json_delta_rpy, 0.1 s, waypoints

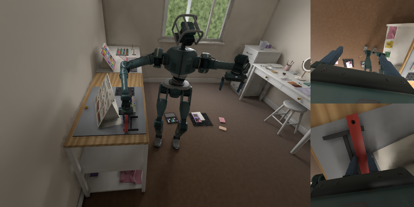R 545 -385 34, 16 5 -99, 24 -97 -1, 27. L 478 327 400, 0 0 -100, 0 -100 0, 110. Base. Camera 1451 -95 906, -81 -6 -59, -13 99 7

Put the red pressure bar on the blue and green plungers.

{"right": {"position": {"x": -1.0, "y": 0.0, "z": 20.0}, "rotation": {"roll": 0.0, "pitch": -0.1, "yaw": 0.0}, "grip": 0.16}, "left": {"position": {"x": 0.2, "y": -0.2, "z": 0.5}}, "base": {"forward": 0.2, "left": 0.1, "turn_left": 0.0}}
